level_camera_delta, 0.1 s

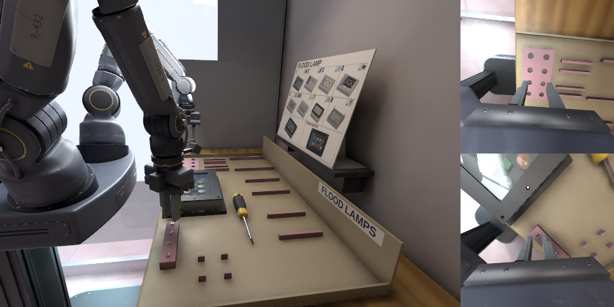R -136 308 489, 0 100 0, 86 0 -51, 20. L -177 246 949, -1 100 0, 99 1 15, 38. Base. Camera 365, 1 30 95, 100 -2 0

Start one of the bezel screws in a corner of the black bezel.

R500501500 L500500500500500500500 B500500500
